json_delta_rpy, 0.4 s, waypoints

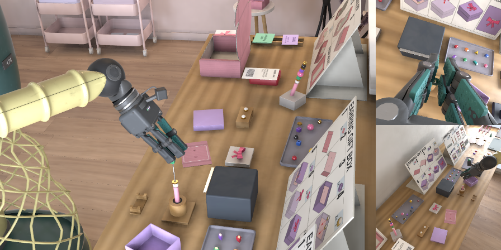R 764 -323 196, 60 -5 -80, -7 -100 0, 12. Camera 1055 -1343 945, -20 82 -54, 98 19 -8

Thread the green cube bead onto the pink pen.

{"arm": {"position": {"x": 0.1, "y": -0.5, "z": -14.3}, "grip": 0.06}}
